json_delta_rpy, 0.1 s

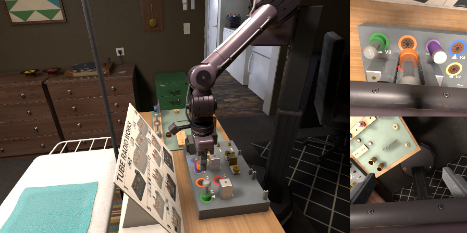R 436 88 574, 0 0 -100, 0 -100 0, 110. L 190 708 130, 0 -1 -100, 47 -88 1, 30. Base. Camera 41 1250 595, 35 -81 -46, -93 -38 -5

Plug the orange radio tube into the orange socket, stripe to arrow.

{"left": {"position": {"x": 0.1, "y": 0.2, "z": -6.8}, "rotation": {"roll": 0.1, "pitch": 0.0, "yaw": -0.1}, "grip": 0.00}}
